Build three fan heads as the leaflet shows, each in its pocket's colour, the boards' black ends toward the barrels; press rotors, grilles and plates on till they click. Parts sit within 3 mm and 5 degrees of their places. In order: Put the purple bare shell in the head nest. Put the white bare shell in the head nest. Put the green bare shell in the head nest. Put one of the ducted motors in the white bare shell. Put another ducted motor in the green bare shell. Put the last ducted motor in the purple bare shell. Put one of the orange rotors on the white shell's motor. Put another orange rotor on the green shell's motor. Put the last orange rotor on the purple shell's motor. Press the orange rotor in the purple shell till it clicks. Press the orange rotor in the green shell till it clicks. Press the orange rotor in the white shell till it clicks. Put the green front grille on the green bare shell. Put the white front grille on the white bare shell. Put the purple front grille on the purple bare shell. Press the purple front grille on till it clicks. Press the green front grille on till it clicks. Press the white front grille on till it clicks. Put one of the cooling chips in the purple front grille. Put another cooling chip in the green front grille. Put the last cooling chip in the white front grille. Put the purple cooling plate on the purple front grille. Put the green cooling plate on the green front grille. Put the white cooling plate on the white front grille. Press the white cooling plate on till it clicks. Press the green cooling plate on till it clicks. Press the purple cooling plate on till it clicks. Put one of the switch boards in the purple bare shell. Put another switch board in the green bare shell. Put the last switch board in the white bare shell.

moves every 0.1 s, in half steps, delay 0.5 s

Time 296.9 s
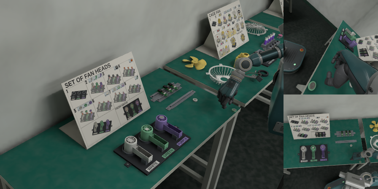C535 R625749590500600500435500424017t517524607i517570608m506544574r490540566l478539559e711670620

R506514503
hold
hold
hold
R499506496
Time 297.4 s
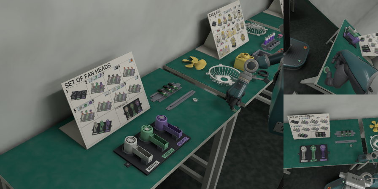C535 R637755597500600500435500424017t517524606i517570608m506544574r490540566l478539559e722669612

R499514496
R497520497500502500500
R499520499
R499516499
R500510497
hold
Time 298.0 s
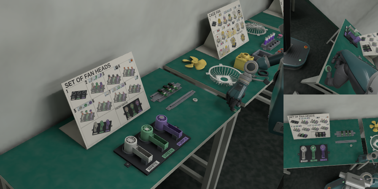C535 R637757597500600500435500424017t517524606i517570608m506544574r490540566l478539559e721669613

R500502497
hold
R499500499
hold
hold
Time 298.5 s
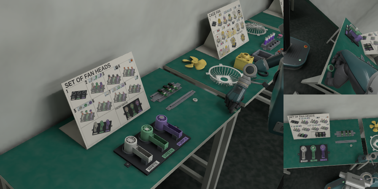C535 R637761597500600500435500424017t517524606i517570608m506544574r490540566l478539559e719669615

Rt500505500i500495500
hold
Ri501495500
Ri501495500
Rt500498500i500499500
Rt500500499i500498498m500500498r500500498l500500499
R497498500t500502499i500498498m500500497r500500497l501500497
R494494503t501504499i501496499m500500497
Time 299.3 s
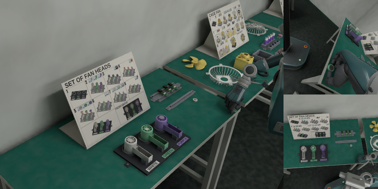C535 R637762597500600500435500424012t517528606i517566608m506544574r490540566l478539559e719669615

R486490506m500500497r500500497l501501498
R477488508t500503499m500500497r500500497l500500498
R466486508t500504499i500495499m500500497l500500498
R456484504i500495498m500500497r500500497l500500498
R448480498m500500497l500501498
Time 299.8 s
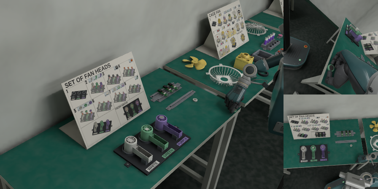C535 R637761597500600500435500424011t517528606i518564607m506544572r490540564l479539558e719670615

R441478491
R432476483t500503498m500501498r499501499l500501499
R427474474
R420470464t500502498i501497498r500502499
R414470456t500501499i501497499m500499502r500501501l500500501
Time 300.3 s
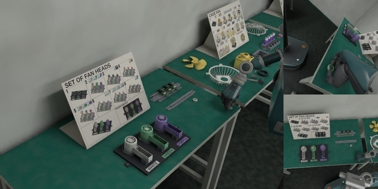C535 R630758600500600500435500424010t518529607i518564608m506544567r491540560l479540554e714670618

R410468446
R410468440m500499503r500500502l501499502
R408470436e390492525
R410472435499500501500e384486519
R410472432
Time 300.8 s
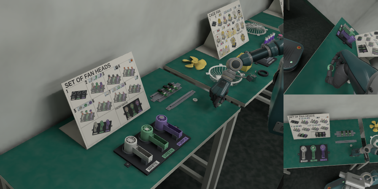C535 R613752595501600501435501424010t518529607i518564608m506545564r490541558l478541553e699671627

R413474429
R413474429
R413478429t499502499i500496498
R414480427m500500499e386484473
R413482426r500500499l500500499e390484466
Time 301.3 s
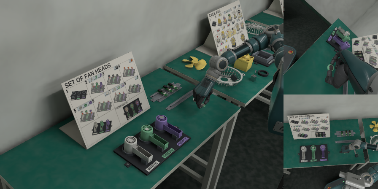C535 R589745581500600501435501424010t518529607i518564608m506543568r490542560l479540555e671669634

R411484427t500503498i501495498m500501498r500500498e394488459
R413486426l500501498e400496453
R413488426m500501498e405496447
R411494427r500501499e407506440
R413496432500500500500e414512436
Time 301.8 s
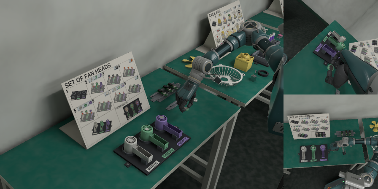C535 R566739564500600501435501424010t517529607i518564608m506544568r490542560l479540555e641666631

R418498437e428510439
R430506446499500501500e441516443
R441504457
R458510469
R473512479
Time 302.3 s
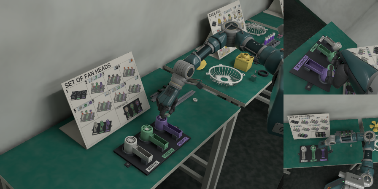C535 R545737548500600501435501424010t517529607i518564608m506545565r490542558l479541553e614664618

R486510489
R494504494t500501499i500497499m500499501
Rm500499502r500499501l500499501
Rr500499502l500499502
R503500497m500500502
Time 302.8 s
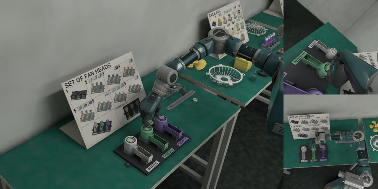C535 R525737534500600500435501424010t517529607i518564608m506545565r490543558l479541553e599667604

R501500499501500501500
R501500499503500503500
R501500501504500504500
R503502503506500506500
R503508503506500509500
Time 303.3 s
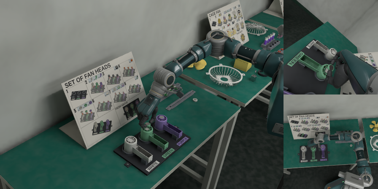C535 R522739532500600500435500424010t518529607i518564608m506544566r490542559l479541553e598669602

R501512501506500509500
R501516499
R501520499
R501520499
R501516499501500501500
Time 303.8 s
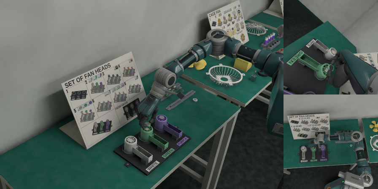C535 R522739533497600503435500424010t518529607i518564608m506544568r490542560l478540554e598667603

hold
R501504496
hold
hold
Rt500502499i501496499
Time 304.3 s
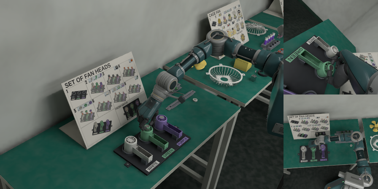C535 R522743534493600505435500424010t518529607i518564608m506544568r490542560l478540554e598669603

Rt500501499i501498499
Rt499500500i500499500
Rt500499500i500501500
Rt500498500i500502500
Rt500497500i500503500
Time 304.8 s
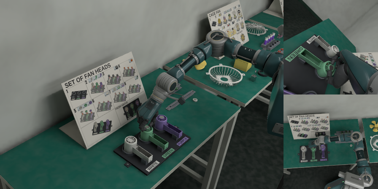C535 R522744534493600506435499424010t518529607i518564608m506544568r490542560l478540554e598669602

Rt500496501i499504501
Rt499494501i498506500m500500503r500500502l500500502
Rt499495500i498506500m500500504
Rt499496500i499505500m500500505l500500502
Rt500497500r500500502l500500502
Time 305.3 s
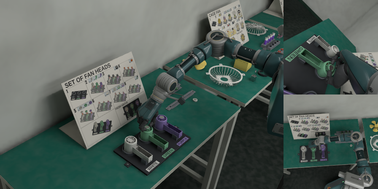C535 R522744534493600506435500424011t518528607i518564607m506544568r490542560l478540554e598669602

R501496499t500499500i500500501m500500503r500499504l501499503
R501486499t500504499i500496499m500499500r500499502l501499501
R503472500t500509498i501492498m500500497r500500498l501500498
R507458504t501510498i502491497m500500497
R518454518t500498501i499503501m500500502r500500502l500500502e517474520
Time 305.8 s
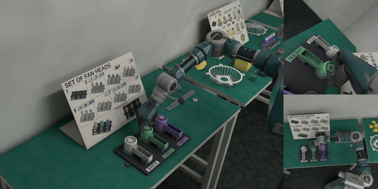C535 R522744534493600506435500424020t517522606i517571607m506544572r490542562l478540556e597669602

R534458537500500497500m500500502r499500502l500500502e532474536
R549470558m500500502r499500502e552480553
R559482574m500500501r500500502l500500501e569492564
R566494584499500499500e580500567
R570502588e586506564
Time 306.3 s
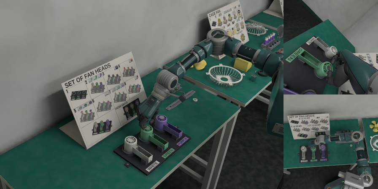C535 R523740534493600506435500424010t517529604i518564605m506544571r490541562l479540557e599667604

R572510587500500497500e590514560
R572512587500500497500e590518551
R570518588499500496500e592518544
R570518588
R570518588
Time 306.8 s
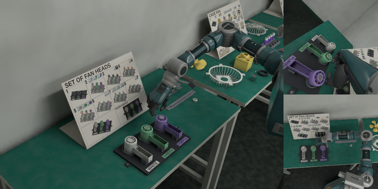C535 R535733550494600505435500424018t517524606i517570607m506543574r490541566l479539559e613662617

R570520588500498497500
R570522588
R570524588499500496500e589514513
R569526587e586508507
R569530587e578508502
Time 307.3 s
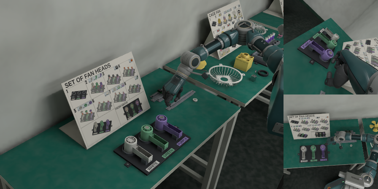C535 R552736571496600504435500424018t517524606i517570607m506543574r490541566l479539560e638666630

R566534581500500497500
R560536575
R551538562
R538540547
R522538528
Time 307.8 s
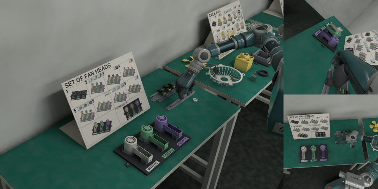C535 R572742596498600502435500424018t517524606i517570607m506543574r490541566l479539560e662670634

R513532513
R506520503
hold
R500500497
hold
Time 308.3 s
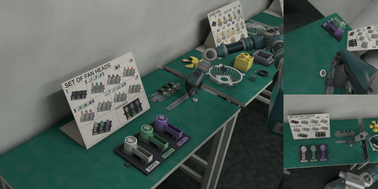C535 R586752614499600502435501424018t517524606i517570607m506543574r490541566l479539560e675672634

hold
hold
R501498499499500499500
R503498497
hold
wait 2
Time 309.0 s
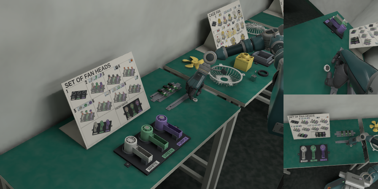C535 R588757616499600502435501424018t517524606i517570607m506543574r490541566l479539560e675673634

R503504494
R506510492
R504518493
R501520496
R500516497
R501510499
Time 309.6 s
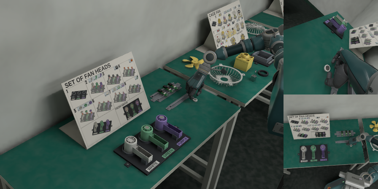C535 R588757616500600501435501424018t517524606i517570607m506543574r490541566l479539560e675673634

R503506497
hold
R500498497
hold
hold
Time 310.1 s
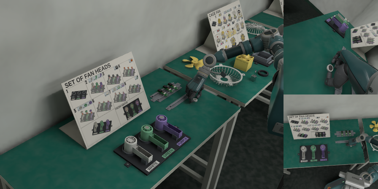C535 R589761615500600501435501424018t517524606i517570607m506543574r490541566l479539560e674674634

hold
Rt501505500i501496500
hold
Ri501496500
Ri500496500
Rt500501500i500496500
Rt500498500i499500500
Rt500501499i500498499m500500498r500500498l500500498
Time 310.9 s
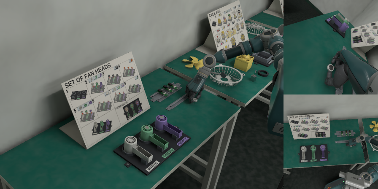C535 R589762615500600501435501424014t517526606i517568607m506543574r490541566l479539560e674675634

Rm500500497r500500497
R503496497t500504499i501496499m500500497l501500497
R503488497i501496499m500500497r500500497
R500478494m500500497r500500497l501501498
R493468490i500496499m500500497r500500497l500500498
R486464480t500503499m500500497r500500497l500500498
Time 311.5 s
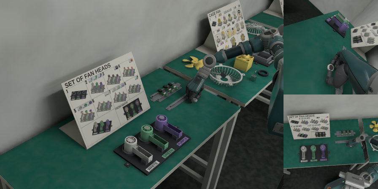C535 R589762615500600501435501424011t517528606i518564607m506543573r490541565l479539559e674675634

R478462469m500500497l500500498
R469462455499500499500i501495498r500501498l500501498
R459464445m500501498e462490504
R449466435e448486504
R442466425r499501499l500501499
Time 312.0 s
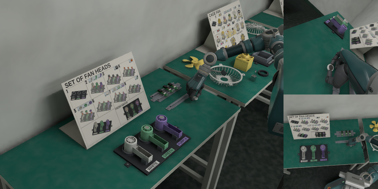C535 R588757614500600501435501424009t517529606i518564608m506543568r490541561l479540555e675674634

R440468416
R435470412
R434472411
R431472411e410484483
R431472411e404480477
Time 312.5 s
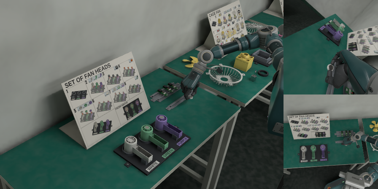C535 R579749604500600501435501424010t517529607i518564608m506544565r491541558l479541553e667672634

R431474411e408478473
R434476411
R434478411
R433478409
R433478409e410490446
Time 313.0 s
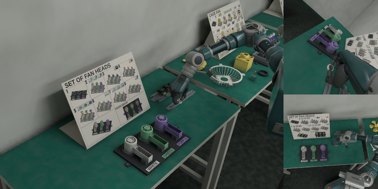C535 R560741580500600501435501424010t517529607i518564608m506544565r490542558l478542552e646669633

R433480409e413488440
R433480409e420488436
R433484409e423498430
R433486409500500500500e424504423
R431488411e428508419
